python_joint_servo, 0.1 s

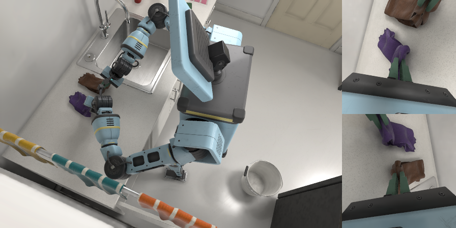R joints 99 23 -111 98 51 -54 10, 541 -43 984, 56 19 -80, 83 -17 54, 7. L joints 71 30 -73 97 43 -69 -23, 558 93 979, 54 -20 -82, -84 -8 -54, 7. Torso joints 519. Base. Camera 83 590 2173, 4 -43 -90, -97 -25 7
right.servo_j([1.725, 0.393, -1.943, 1.707, 0.890, -0.936, 0.183])
right.gripper.move(0.007)
left.servo_j([1.231, 0.523, -1.279, 1.687, 0.754, -1.210, -0.404])
left.gripper.move(0.007)
torso.move(0.519)
base.move(0.000, 0.000, 0.000)

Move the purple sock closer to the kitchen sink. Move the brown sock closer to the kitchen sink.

right.servo_j([1.691, 0.401, -1.949, 1.764, 0.866, -0.959, 0.221])
right.gripper.move(0.008)
left.servo_j([1.184, 0.559, -1.293, 1.760, 0.734, -1.222, -0.372])
left.gripper.move(0.004)
